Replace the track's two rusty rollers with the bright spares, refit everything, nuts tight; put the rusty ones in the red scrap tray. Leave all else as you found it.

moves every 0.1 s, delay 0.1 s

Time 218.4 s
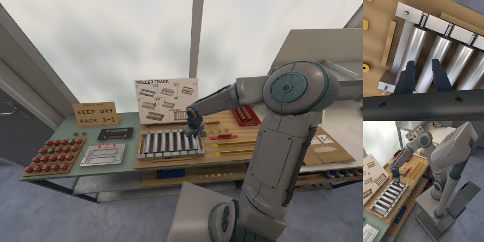C547 R519652356500600500416500445026e559534306 E518548

R568500505500466500500
R569500505500466500500
R569500505500467500500e546510484
R569500506500469500500e546513483
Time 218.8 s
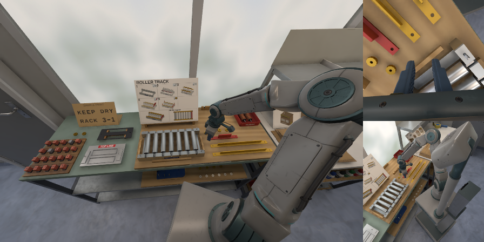C547 R546652358500600500449500414026e576535300 E518548

R569500506500472500500e543514483
R568501506500476499500e539514483
R568501505500479499500
R565505505500482500500
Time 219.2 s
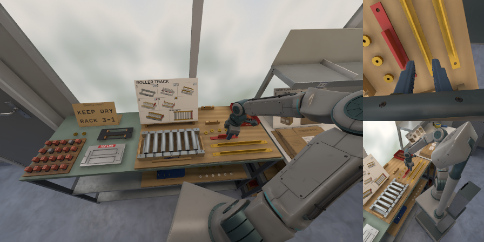C547 R577652360500600500487500401026e598542292 E518548

R560512504500485500500
R546521504501488500500
R527528502501491499500
R510528501500494499500
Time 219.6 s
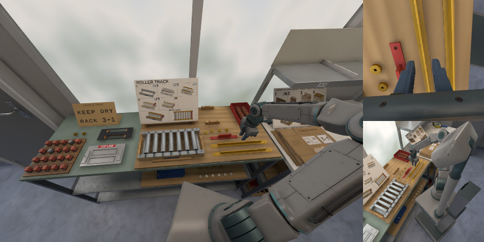C547 R596657361499600500504500400026e607549289 E518548

R502523501
R500514500500499500500
R500507499
hold
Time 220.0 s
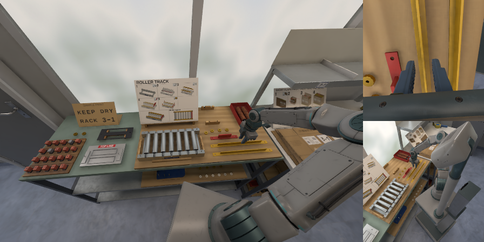C547 R597666361500600500508500400026e610554293 E518548

hold
hold
R500505500
R500511500
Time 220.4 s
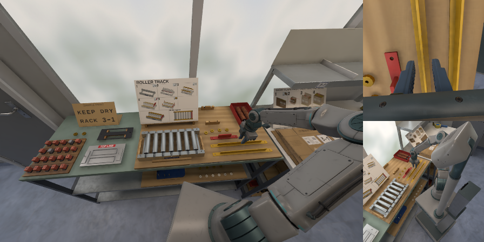C547 R597666362500600500508500400026e610554293 E518548

R500515501e505510506
R500515500e505510505
R500513500
R500510500
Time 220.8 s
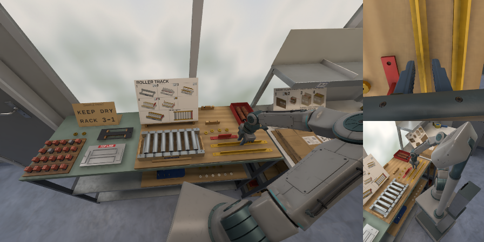C547 R597672362500600500508500400026e612558295 E518548

R500506500
hold
hold
R500499500500500500474
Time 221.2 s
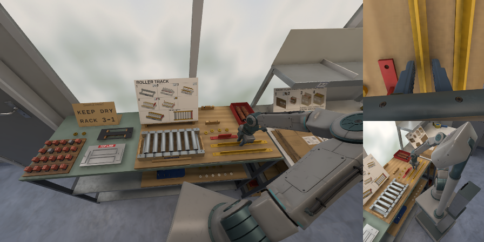C547 R597674362500600500508500400026e612558296 E518548

hold
hold
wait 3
R500493500
R500484500
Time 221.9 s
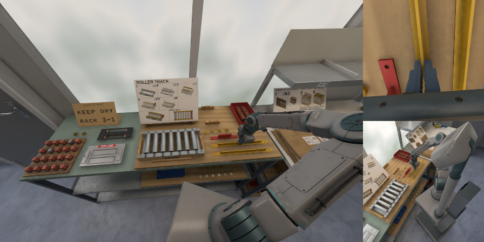C547 R597673362500600500508500400003e612558296 E518548

R500472500
R499462500
R494451501
R485445503e484474484
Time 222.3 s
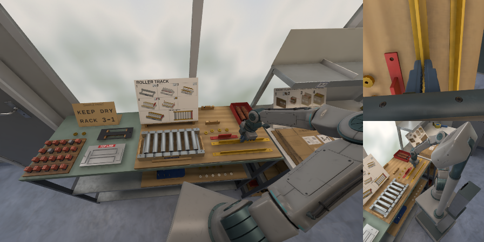C547 R597662362500600500508500400003e608551290 E518548

R464457506e480479496
R445477509
R433493511
R431497512
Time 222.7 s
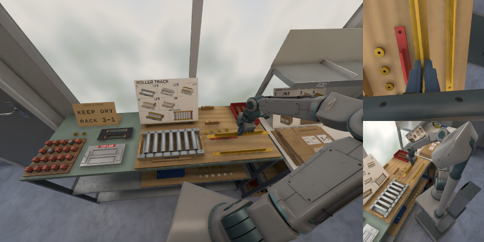C547 R581648364500600500507500400003e599544293 E518548

R431499511
R431499511e473500530
R431499511e472503530
R431499510e470505530
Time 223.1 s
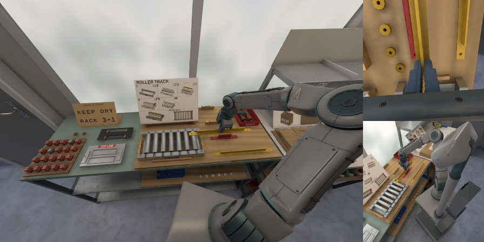C547 R553648369500600500508500400003e588543304 E518548

R432499510e468506530
R431499511e466508531
R432499511e463510531
R431500511e461512529
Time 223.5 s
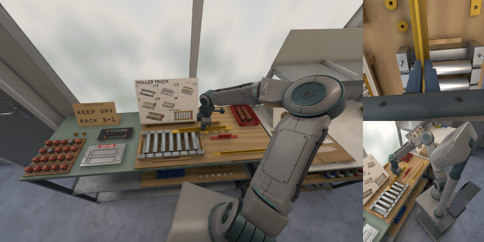C547 R525648373500600500508500400003e574547317 E518548

R431499511e459514528
R432499511e458516526
R438500510e460517523
R446501508e463517519
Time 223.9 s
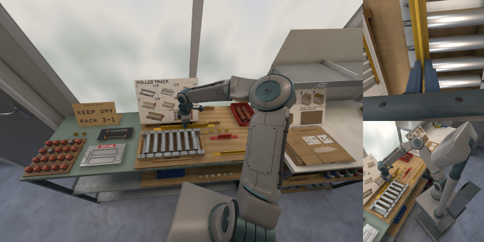C547 R498648378500600500507500400003e557553328 E518548

R460504506e471514514
R472508504501500500500e478513511
R484511502e487510508
R492511501
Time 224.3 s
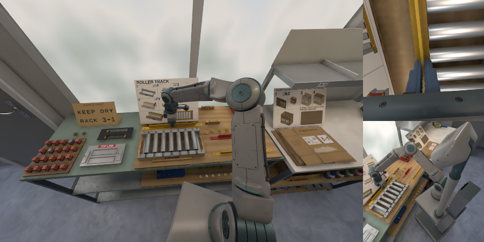C547 R483650380500600500508500400003e548558332 E518548

hold
R500502500
R500499500500500500500
hold
